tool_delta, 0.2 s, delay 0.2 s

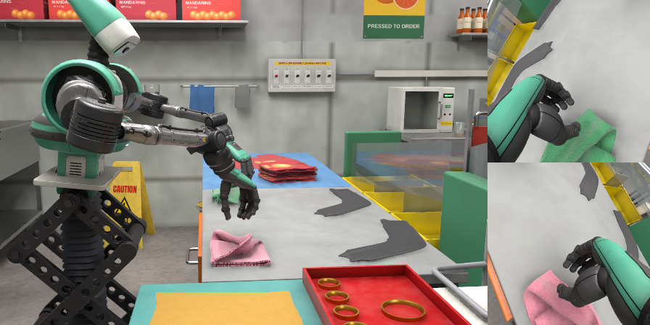R -25 365 1309, -6 100 -6, 77 9 64, 29, tips 15 26 124, 21 70 126, 4 70 126, -13 71 122, -28 73 109. L -29 362 1710, -7 100 3, -86 -8 51, 30, tips 15 -25 124, 21 -70 125, 4 -70 126, -13 -71 121, -28 -73 109. Base. Camera 1240, 0 17 99, 100 0 0

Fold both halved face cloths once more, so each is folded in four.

R500504509501502534503t500497501i500501500m500501500r500500500l500500500 L501497510499502468502t500502500i500500500m500500499r500500500l500500500
